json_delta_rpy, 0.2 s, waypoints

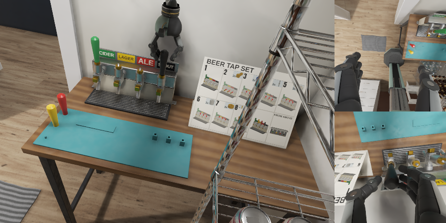R 649 -458 277, -1 -1 -100, 3 100 -1, 39, tips 0 -29 145, 23 27 147, 0 28 147, -23 27 147. L 537 144 543, 0 0 -100, 0 -100 0, 126, tips 0 76 145, 23 -74 147, 0 -74 147, -23 -74 147. Base. Camera -111 -552 671, 75 5 -66, 17 -98 12

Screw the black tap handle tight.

{"right": {"position": {"x": 1.3, "y": 0.9, "z": -0.3}, "rotation": {"roll": 0.2, "pitch": 0.0, "yaw": 48.7}, "grip": 0.32, "thumb": {"thumb_x": 0.0, "thumb_y": 0.0, "thumb_z": 0.3}, "index": {"index_x": 0.0, "index_y": -0.6, "index_z": 0.0}, "middle": {"middle_x": 0.0, "middle_y": 0.5, "middle_z": -0.1}, "ring": {"ring_x": 0.0, "ring_y": 0.7, "ring_z": -0.1}}, "left": {"position": {"x": 0.2, "y": 0.3, "z": -0.1}, "rotation": {"roll": -0.1, "pitch": -0.1, "yaw": 0.0}}, "base": {"forward": -0.4, "left": 0.1, "turn_left": 0.0}}
